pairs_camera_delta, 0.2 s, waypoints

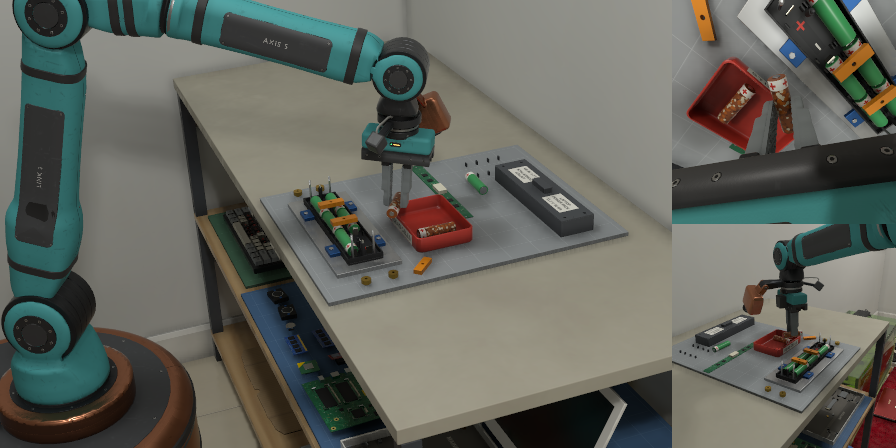R 99 -42 1842, -1 88 47, -97 -13 22, 17. Camera 898, -7 -88 -46

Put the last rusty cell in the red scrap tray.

position x=+41 y=-18 z=+28 rotation rx=+1.2 ry=+31.1 rz=+13.4 grip=-4
